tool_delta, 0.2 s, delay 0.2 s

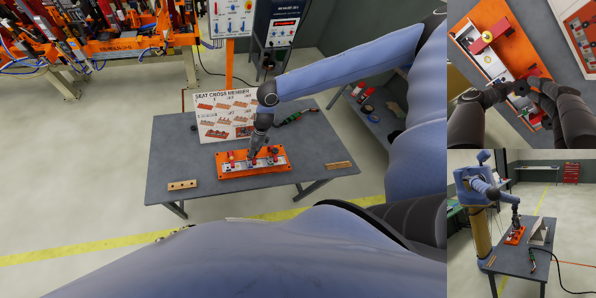R 158 734 436, 0 100 0, 50 0 87, 25, tips 0 -26 176, 15 21 177, -15 23 178. Base. Head -8 58. Camera 844, 0 85 53, 100 0 0

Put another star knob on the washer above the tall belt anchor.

R500500504500500521485t500515495i500489496m500487495 B500500500
